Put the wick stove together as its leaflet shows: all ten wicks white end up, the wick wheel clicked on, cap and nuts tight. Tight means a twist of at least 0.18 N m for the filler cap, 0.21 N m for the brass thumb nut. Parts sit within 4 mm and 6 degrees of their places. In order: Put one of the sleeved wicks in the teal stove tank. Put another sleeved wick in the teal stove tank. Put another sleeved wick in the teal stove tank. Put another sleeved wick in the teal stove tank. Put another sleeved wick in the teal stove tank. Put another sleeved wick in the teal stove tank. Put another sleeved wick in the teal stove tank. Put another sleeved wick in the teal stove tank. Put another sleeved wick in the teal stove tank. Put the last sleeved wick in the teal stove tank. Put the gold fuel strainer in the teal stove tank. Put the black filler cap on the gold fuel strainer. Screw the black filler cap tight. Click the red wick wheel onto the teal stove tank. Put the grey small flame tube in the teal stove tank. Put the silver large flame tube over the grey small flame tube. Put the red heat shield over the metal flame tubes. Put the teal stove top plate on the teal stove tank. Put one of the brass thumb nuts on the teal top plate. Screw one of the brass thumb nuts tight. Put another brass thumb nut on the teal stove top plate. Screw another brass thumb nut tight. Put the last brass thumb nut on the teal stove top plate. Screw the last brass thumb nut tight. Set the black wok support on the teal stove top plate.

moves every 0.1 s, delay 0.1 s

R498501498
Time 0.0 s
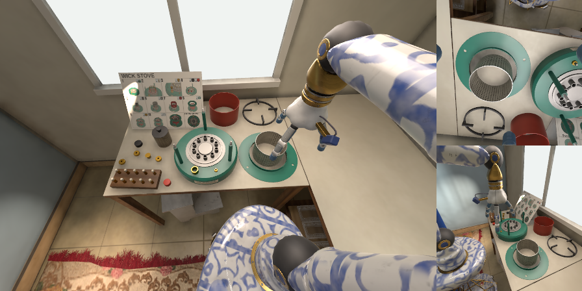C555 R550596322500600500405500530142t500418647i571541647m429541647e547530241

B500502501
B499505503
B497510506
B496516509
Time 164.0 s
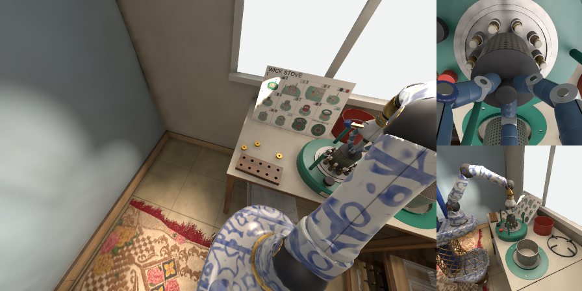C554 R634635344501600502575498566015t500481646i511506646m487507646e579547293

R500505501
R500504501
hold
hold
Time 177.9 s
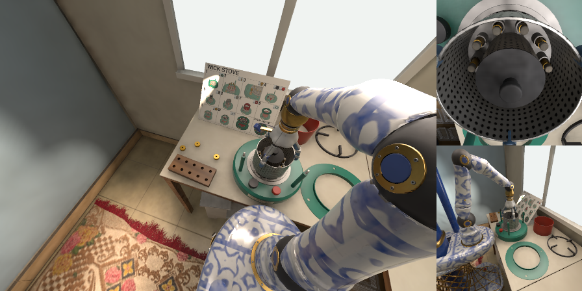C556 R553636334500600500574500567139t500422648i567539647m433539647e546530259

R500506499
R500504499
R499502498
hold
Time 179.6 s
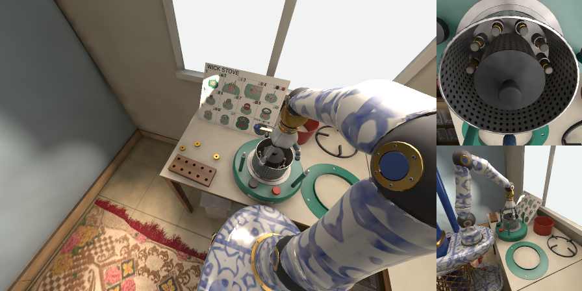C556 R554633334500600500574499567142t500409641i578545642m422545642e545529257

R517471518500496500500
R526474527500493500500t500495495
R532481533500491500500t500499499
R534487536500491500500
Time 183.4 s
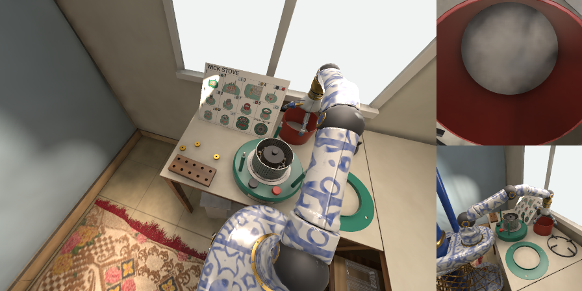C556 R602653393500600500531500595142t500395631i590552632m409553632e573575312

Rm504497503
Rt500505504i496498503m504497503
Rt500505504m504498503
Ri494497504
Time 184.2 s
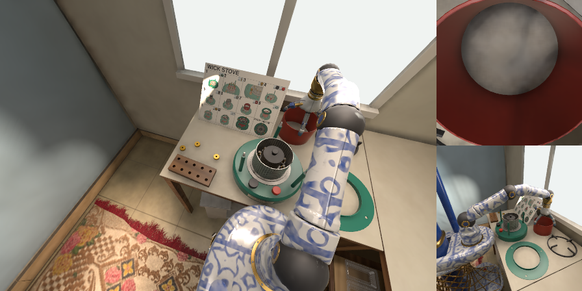C556 R601653393500600500531500595142t500407640i583548638m419547640e573575312

Rt500503502i493496504m505497503
Rt500511505i480489509m516491507
Rt500521508i469483511m527484509
Rt500523508i468482511m529483510
hold
R499501495i470482510
R499495493i470481510
R500487490
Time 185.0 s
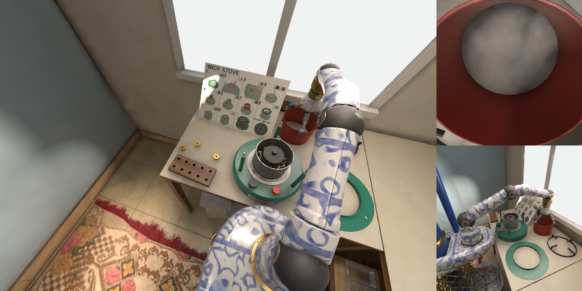C556 R601653392500600499531501595142t500409641i579546640m421545640e572574312

R502477486
R504469482
R501459480500501500500
R497448479
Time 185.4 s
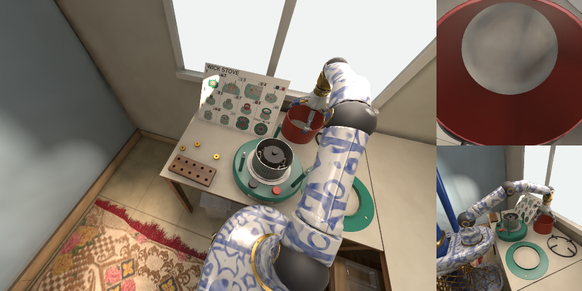C556 R603644388500600500531500595142t500409640i579546640m421545640e572568308

R493442478
R490440478
R484440477
R478442476
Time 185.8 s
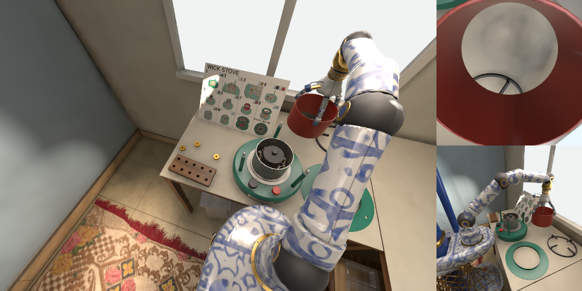C556 R600616379500600500531500595142t500409640i579546640m421545640e568552297

R470448476
R463456474
R457469466500500500500
R455481456
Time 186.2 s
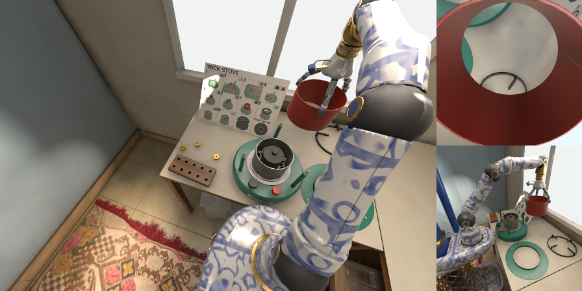C556 R587595369501600500531499595142t500409640i579546640m421545640e558540283

R455489451
R455495452
R456503453
R459511456
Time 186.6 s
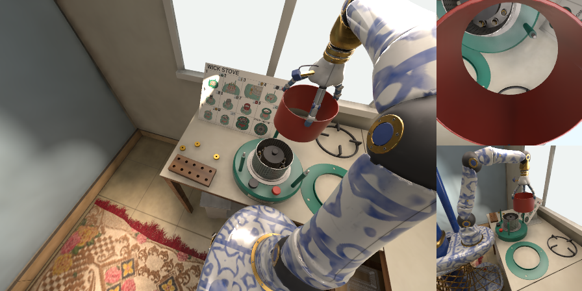C556 R567591349501600501531499595142t500409640i579546640m421545640e548530259

R467521465
R476528475
R487529485
R494526492
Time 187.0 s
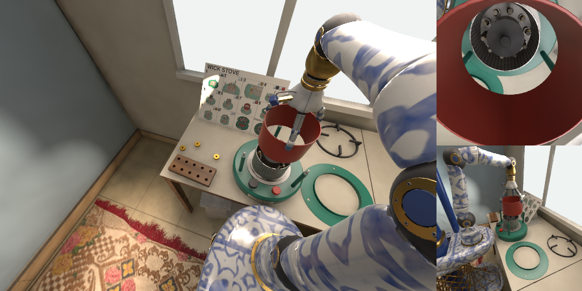C556 R555600336501600501532499595142t500409640i579546640m421545640e544528249

R497520496
R498513498
R499506498
hold
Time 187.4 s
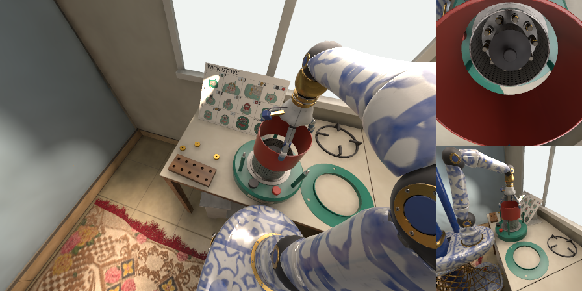C556 R554610334501600500532500595142t500409640i579546640m421545640e544528249

hold
R500501498501500501500i470480510m526484509
R500503498
R499507498
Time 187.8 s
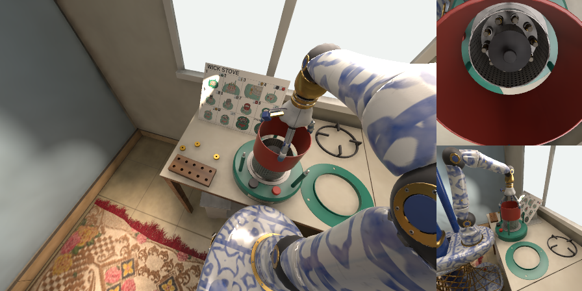C556 R554610334500600501532499595142t500409640i579546640m421545640e544528249

R499511499
R499516499
R500520498
R500522498
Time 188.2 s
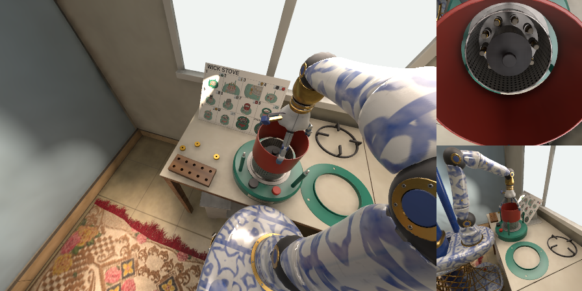C556 R554616334500600501532500595142t500409640i579546640m421545640e544529251

R499522498
R499520498
R500518498500499500500
R500516498
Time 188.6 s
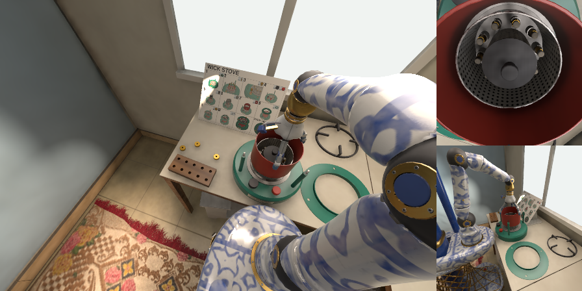C556 R554626334500600500531500595142t500409640i579546640m421545640e545529255

R499515499
R499513498
R500510498
R500508498
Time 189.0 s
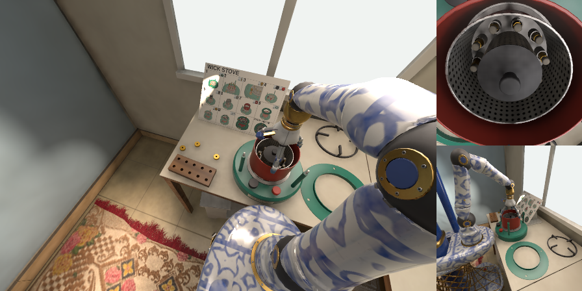C556 R554633334500600500531500595142t500409640i579545640m421545640e546529258

R499507498
R499505499
R500503499
hold
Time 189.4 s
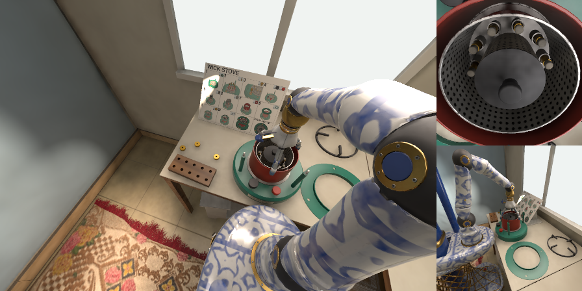C556 R554636334500600500531500595142t500409640i579546640m421545640e546530259

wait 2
Rt500511505i485490507m512492506
R499499498t500499500i500500501m500500501
Rt500499499i501500499m499500499
Rt500499499i501501499m499501499
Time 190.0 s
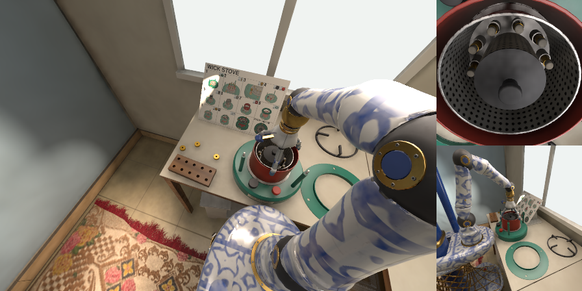C556 R554636334500600500531500595142t500406639i581547639m419546640e546530259

R500496499t500499498i501501498m499501498
R500493499t500498498i502501498m498501498
R499491498t500492493i507504495m494504495
R499490498t500492495m494504496
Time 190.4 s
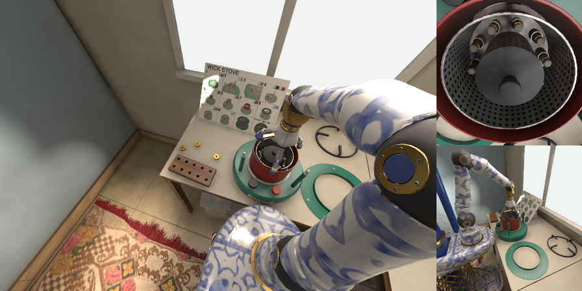C556 R554633334500600501531500595142t500404636i583548637m417547637e546529257

R499490498t500494496m495504496
R500492499m497502498
R500495499
hold
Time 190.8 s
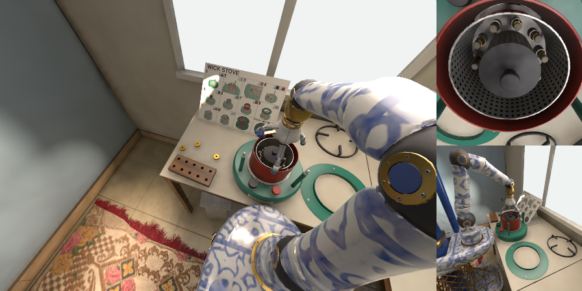C556 R554629334500600500531500595142t500398632i588551634m412551634e545529256

hold
hold
R500493498t500505505i495497504m505497504
R501484497t500511509i490494508m510494508
R506476495500501500500t500512509i490494508m510494508
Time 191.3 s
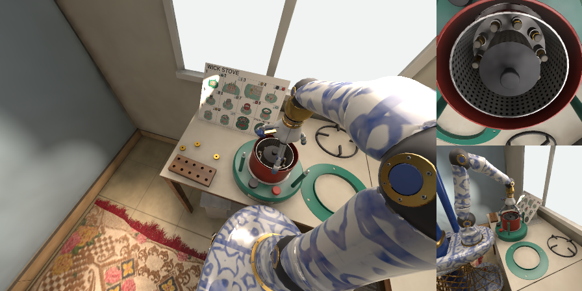C556 R554627334500600500531500595142t500400635i586550635m414550635e545529254

R513471494t500514509i489494508m510494508
R526474488500501500500t500512507i490494507m510494507
R540482483499502500500t500510505i490494505m510494505
R547494481499502500500t500508502i490495503m510494503
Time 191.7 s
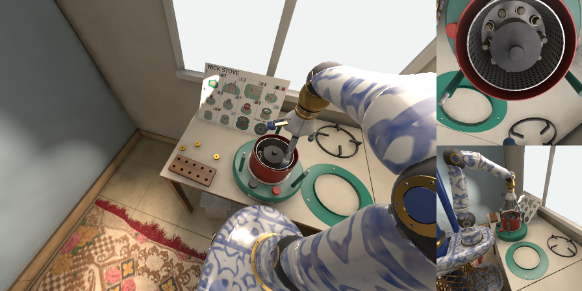C556 R563616331499600501532499595142t500416646i574542645m426543645e545528248

R548505481t500507500i497498501m504498501
R548513480500501499500t500503499i498499500m502499500
R547518480500502499500t500499500i492495502m508495502
R546521481t500498500i498499500m502499500
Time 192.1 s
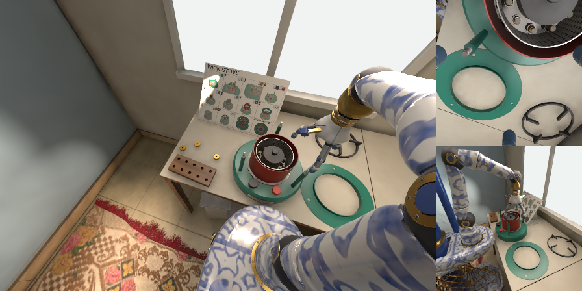C556 R585618323499600501534500594139t500423646i568539647m432539647e547528249

R546523481499502499500t500504502i494497502m506497502
R545526482t500514503i487492503m514492503
R543529483500501499500t500502500i502501499m498501499
R540533483500502499500i505503498
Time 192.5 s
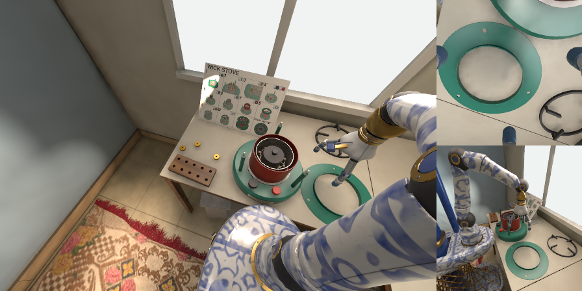C556 R602627317499600500536500593126t500427648i561535649m439535648e553530255

R536537484
R531542487500501499500
R527545489501502499500e539521531
R520545491
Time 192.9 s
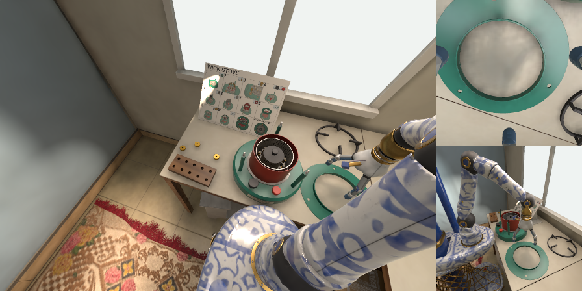C556 R620645310499600500539501592134t500424647i565538647m435537647e568535266

R512543494500501499500
R506537497
R502530498
R500522498
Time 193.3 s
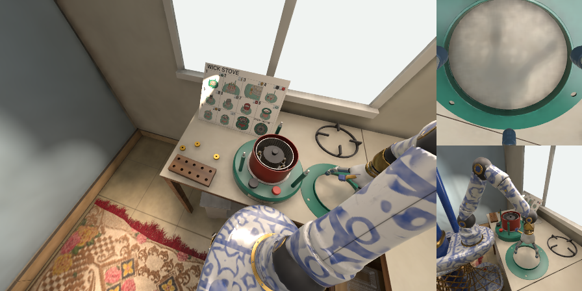C556 R626663308499600500540501592135t500424647i565538647m435538647e577541272

R500514499
R500507499
hold
hold
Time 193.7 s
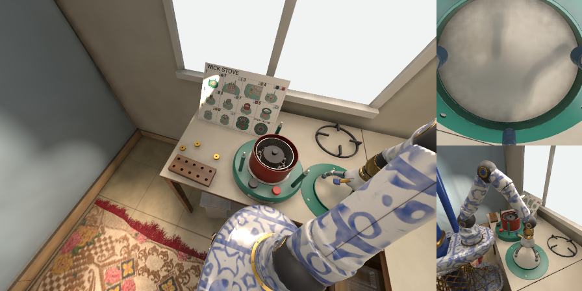C556 R626668308500600500540500592135t500424647i565538647m435537647e579543274

hold
R500502498
R501504498
R501510498
R501515498
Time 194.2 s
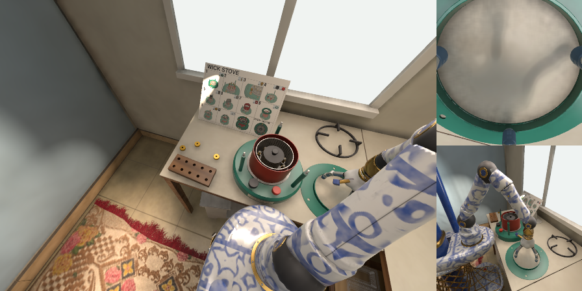C556 R626668308500600500540500592135t500424647i565538647m435537647e580543274

R500514498
R500510498
R499505498
hold
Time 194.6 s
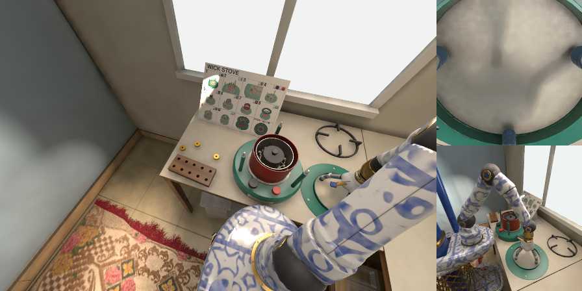C556 R626674308500600500540500592135t500424647i565538647m435537647e583546276

hold
hold
R500501499t500495500i505503500m495503500
R500502499t500490498i509505498m490506498
Rt500487495i513507494m487508494
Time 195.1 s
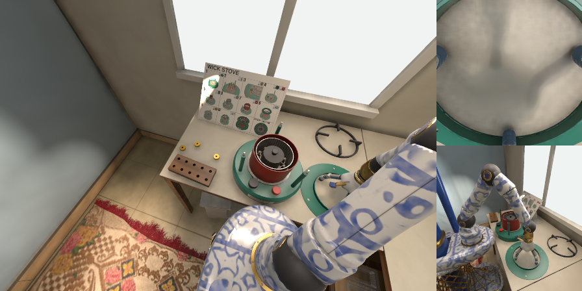C556 R626675308500600500540500592142t500419647i570541646m430540646e583546276

R500501498t500483490i514508490m486508490
Rt500482487i518510487m483510487
Rt500473479i527516479m473515479
Rt500469476i531519475m469518476
